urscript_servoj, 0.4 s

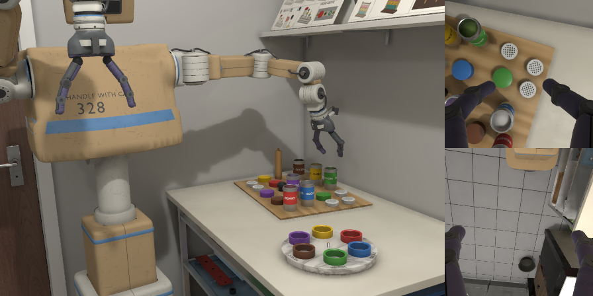R joints 141 -2 -120 71 -83 58 62, 394 -113 468, 0 0 -100, 0 100 0, 126, tips 0 -74 146, 0 74 147. L joints 90 108 -97 91 -78 -24 -99, 130 752 197, -6 41 -91, 99 15 0, 58, tips 0 37 146, 0 -37 147. Torso joints 621. Base. Camera 1365 -340 568, -86 46 -21, 48 88 -4
servoj([2.4633, -0.0356, -2.0933, 1.2325, -1.4540, 1.0054, 1.0787]) # right
rq_move(0) # right
set_thumb([0.000, -0.074, 0.146]) # right
set_index([0.000, 0.074, 0.147]) # right
servoj([1.5646, 1.8841, -1.6996, 1.5834, -1.3611, -0.4230, -1.7332]) # left
rq_move(139) # left
set_thumb([0.000, 0.037, 0.146]) # left
set_index([0.000, -0.037, 0.147]) # left
set_torso([0.621])
set_base([0.000, 0.000, 0.0000])

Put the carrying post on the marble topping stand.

servoj([2.4621, -0.0350, -2.0921, 1.2332, -1.4540, 1.0032, 1.0790]) # right
servoj([1.3440, 2.0227, -1.6987, 1.5495, -1.1934, -0.3866, -1.6507]) # left
rq_move(138) # left
set_thumb([0.000, 0.038, 0.146]) # left
